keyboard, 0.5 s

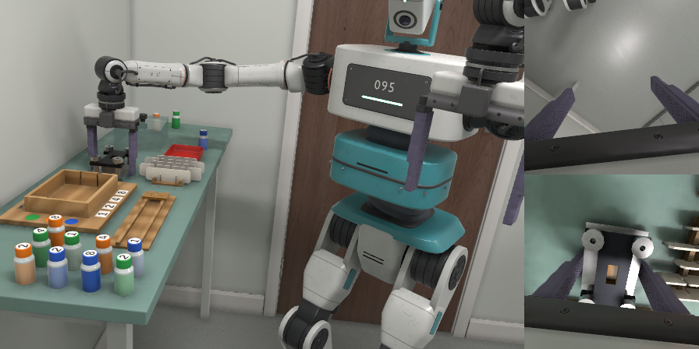R -356 442 1166, 1 100 0, 100 -1 -6, 90. L 297 228 603, 0 100 0, 74 0 -67, 128. Base. Camera 457, 3 34 94, 100 -9 0

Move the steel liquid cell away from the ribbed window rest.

R> r6 x10
